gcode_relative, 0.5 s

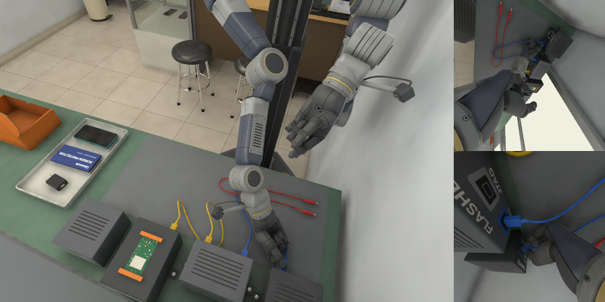R 600 178 43, 70 71 -11, -21 6 -98, 0, tips 10 42 122, 20 58 127, 7 45 63, -10 43 56, -22 42 51. L 470 121 338, 89 -45 -7, 7 -3 100, 8, tips 15 -30 124, 16 -64 125, 6 -44 74, -10 -41 66, -21 -40 59. Base. Camera 802 85 706, -59 -18 -78, -33 94 3

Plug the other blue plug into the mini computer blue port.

T1 G91 G1 X-12.8 Y1.5 Z-3.2 A0.0 B0.0 C0.0 S4.9
T1 M100 (thumb) -2.6 -18.3 5.1
T1 M100 (index) -2.9 21.8 6.1
T1 M100 (middle) 0.0 -0.5 2.7
T1 M100 (ring) 0.1 -0.6 2.2
T2 G91 G1 X0.0 Y0.2 Z0.0
M100 (base) 0.3 0.1 0.0
